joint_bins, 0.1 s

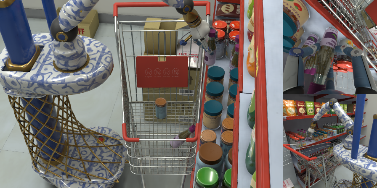R joints -7 35 9 96 -11 22 -78, 650 147 492, 45 12 -88, -19 98 4, 39, tips 0 -37 147, 20 11 144, -19 13 145. Torso joints 579. Base. Camera 669 -1261 1593, -17 69 -70, 98 19 -5

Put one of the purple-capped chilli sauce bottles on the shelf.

126 135 128 118 128 134 129 43 128 128 128 128 128 128 128 128 128 128 128 128 128
